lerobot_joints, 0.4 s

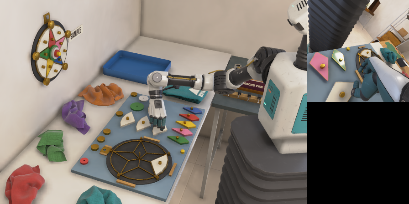R joints 9 45 83 82 -98 -94, 357 -411 871, 0 1 -100, -6 100 1, 16, tips 17 25 107, 17 69 108, 6 44 74, -10 41 66, -21 39 59. Torso joints 439. Base. Camera 621 958 1938, -14 -82 -55, -99 13 5
{"j1.pos": 9.4, "j2.pos": 44.9, "j3.pos": 82.6, "j4.pos": 81.6, "j5.pos": -98.1, "j6.pos": -94.5, "grip.pos": 17, "thumb_x.pos": 17.0, "thumb_y.pos": 25.1, "thumb_z.pos": 106.8, "index_x.pos": 17.0, "index_y.pos": 68.5, "index_z.pos": 108.2, "middle_x.pos": 6.3, "middle_y.pos": 43.7, "middle_z.pos": 73.9, "ring_x.pos": -9.9, "ring_y.pos": 40.7, "ring_z.pos": 65.6, "little_x.pos": -21.2, "little_y.pos": 39.5, "little_z.pos": 59.1, "t1.pos": 438.7, "forward.pos": 0.0, "left.pos": 0.0, "turn_left.pos": 0.0}

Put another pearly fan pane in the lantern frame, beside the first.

{"j1.pos": 17.3, "j2.pos": 43.1, "j3.pos": 65.4, "j4.pos": 74.8, "j5.pos": -103.8, "j6.pos": -111.6, "grip.pos": 16, "thumb_x.pos": 17.0, "thumb_y.pos": 26.1, "thumb_z.pos": 106.7, "index_x.pos": 17.0, "index_y.pos": 68.6, "index_z.pos": 108.2, "middle_x.pos": 6.3, "middle_y.pos": 43.7, "middle_z.pos": 74.1, "ring_x.pos": -9.9, "ring_y.pos": 40.7, "ring_z.pos": 65.9, "little_x.pos": -20.9, "little_y.pos": 39.6, "little_z.pos": 59.0, "t1.pos": 438.7, "forward.pos": -0.1, "left.pos": -0.1, "turn_left.pos": 0.0}
